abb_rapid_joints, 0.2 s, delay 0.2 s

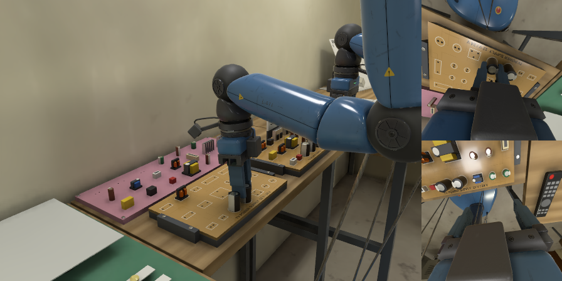R joints 13 -32 137 0 -105 -13, 230 -250 93, 0 0 -100, 0 -100 0, 94. L joints -10 -19 119 2 -105 -158, 295 171 37, -9 -2 -100, -21 98 0, 23. Torso joints 744. Camera -67 723 382, 59 -74 -34, -79 -61 -4
T_ROB_R: MoveAbsJ [13.0,-32.2,137.3,0.0,-105.1,-13.0], vmax, fine, tool0;
T_ROB_R: g_MoveTo 94.0;
T_ROB_L: MoveAbsJ [-9.9,-18.6,118.6,1.8,-104.8,-157.6], vmax, fine, tool0;
T_ROB_L: g_MoveTo 23.3;
Set_torso [744.3];

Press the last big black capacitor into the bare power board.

T_ROB_R: MoveAbsJ [12.6,-31.9,137.3,-0.1,-105.4,-12.7], vmax, fine, tool0;
T_ROB_L: MoveAbsJ [-9.8,-18.4,116.6,1.8,-103.1,-157.8], vmax, fine, tool0;
T_ROB_L: g_MoveTo 13.7;
Set_torso [743.4];
